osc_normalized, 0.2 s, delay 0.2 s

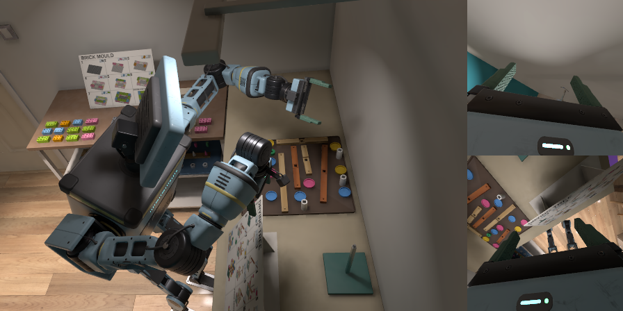R 462 64 403, 0 0 -100, 0 -100 0, 110. L 552 408 487, 91 -38 17, 8 57 82, 110. Base. Camera 727 -471 1274, -35 56 -75, 91 39 -12

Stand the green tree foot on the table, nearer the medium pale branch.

[0.000, 0.000, 0.000, 0.000, 0.000, 0.000, -1.00, -0.035, -0.202, -0.037, 0.209, -0.115, -0.152, -1.00, 0.000, 0.000, 0.000]
